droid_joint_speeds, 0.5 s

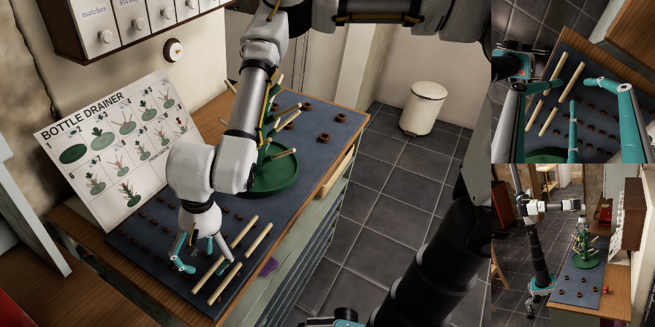R joints 90 5 -119 94 87 -62 111, 512 99 62, 0 0 -100, 93 -36 0, 51, tips 0 -32 200, 28 16 200, -28 16 200. Torso joints 533. Camera 333 480 723, 17 -73 -66, -97 -23 0

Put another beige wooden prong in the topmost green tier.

[-0.06, -0.01, -0.02, -0.04, -0.04, 0.04, -0.01, 0.77, 0.000, 0.012, 0.000, -0.008, -0.004, 0.000, 0.008, -0.006, 0.000, 0.000]
